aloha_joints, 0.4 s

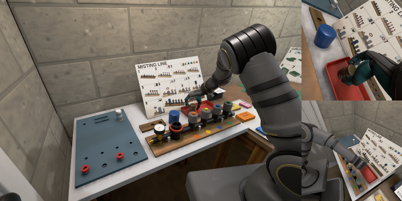R joints -32 37 -48 104 80 53 -103, 531 35 872, 0 0 -100, 72 70 0, 41, tips 13 12 104, 20 66 105, 6 66 105. Torso joints 505. Camera -81 320 1283, 86 -8 -50, -11 -99 -3
[-0.557, 0.652, -0.833, 1.814, 1.396, 0.929, -1.800, 0.51, 0.013, 0.012, 0.104, 0.020, 0.066, 0.105, 0.006, 0.066, 0.105, 0.505]

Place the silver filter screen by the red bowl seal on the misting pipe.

[-0.606, 0.596, -0.866, 1.806, 1.325, 0.932, -1.717, 0.53, 0.013, 0.011, 0.104, 0.020, 0.066, 0.105, 0.006, 0.066, 0.105, 0.505]
